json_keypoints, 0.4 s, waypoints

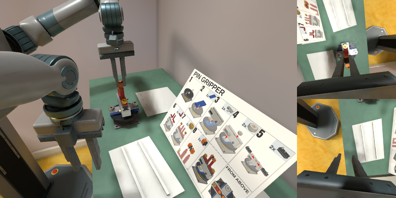R 486 -218 149, 0 0 -100, 99 10 0, 44. L 524 126 211, 0 0 -100, -95 -32 1, 18. Base. Camera 666 -472 519, -4 84 -55, 100 2 -3
{"right": {"points": [485.8, -218.0, 268.5, 453.7, -221.3, 148.5, 517.8, -214.7, 148.5]}, "left": {"points": [524.8, 126.3, 330.9, 506.2, 119.9, 211.0, 542.3, 132.0, 210.8]}, "base": [0.0, 0.0, 0.000]}

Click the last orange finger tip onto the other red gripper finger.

{"right": {"points": [485.8, -217.6, 268.6, 453.7, -220.8, 148.6, 517.8, -214.2, 148.6]}, "left": {"points": [524.7, 126.3, 318.1, 514.8, 122.7, 198.2, 533.8, 129.2, 198.1]}, "base": [0.0, -0.2, 0.000]}
